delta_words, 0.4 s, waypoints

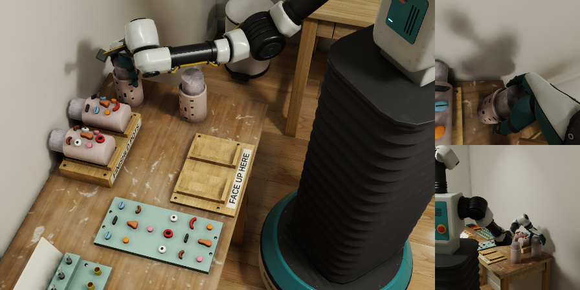R -247 999 1050, 0 100 1, -58 -1 81, 86, tips 15 -4 124, 22 98 126, 4 98 125, -13 98 121, -28 98 106. Base. Camera 1107, 1 78 62, 100 -1 0

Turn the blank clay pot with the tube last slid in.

R right 1 down 5 near 1 tipaway 0 close 9t500508501i499495500m500494500r500494500l500495502 B500500500
